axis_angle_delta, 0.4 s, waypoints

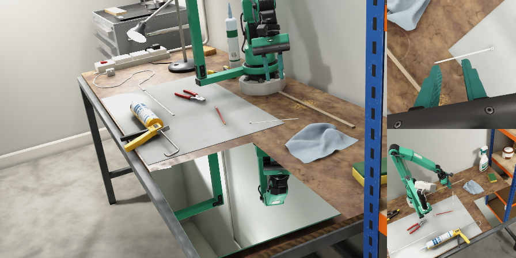R 297 -115 144, 35 -14 -93, -47 -88 -5, 30. Camera 1461 -786 579, -87 29 -40, 37 92 -14

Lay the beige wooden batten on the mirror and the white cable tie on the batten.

position: 3.0 13.0 -8.8; rotation: 0.02 0.09 1.00 22.8
